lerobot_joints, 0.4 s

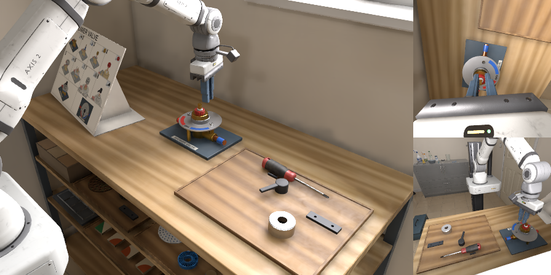R joints -4 45 75 0 58 -101, 716 51 157, 4 1 -100, -96 -26 -4, 14. Torso joints 526. Base. Camera -15 -664 639, 61 60 -52, 70 -72 -1
{"j1.pos": -4.3, "j2.pos": 45.1, "j3.pos": 74.7, "j4.pos": 0.5, "j5.pos": 58.1, "j6.pos": -101.1, "grip.pos": 12, "t1.pos": 526.4, "forward.pos": 0.0, "left.pos": 0.0, "turn_left.pos": 0.0}

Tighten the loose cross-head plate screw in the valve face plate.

{"j1.pos": -3.4, "j2.pos": 46.0, "j3.pos": 74.6, "j4.pos": 0.3, "j5.pos": 57.8, "j6.pos": -143.8, "grip.pos": 12, "t1.pos": 526.3, "forward.pos": 0.1, "left.pos": 0.0, "turn_left.pos": 0.0}
